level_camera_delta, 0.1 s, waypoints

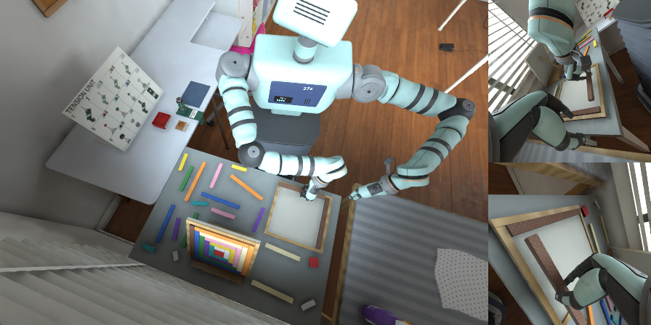R 243 885 261, -27 90 35, -29 27 -92, 7, tips 14 24 104, 14 50 106, 6 38 53. L 425 809 222, 0 100 -1, 95 0 31, 19, tips 12 -17 105, 13 -61 106, 5 -37 62. Base. Camera 940, 0 91 41, 100 0 0

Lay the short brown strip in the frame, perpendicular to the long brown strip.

R507514502500504498493t501510497i501490497m500500500 L499499499500501500501t500500500i500500500m500500500 B500500500
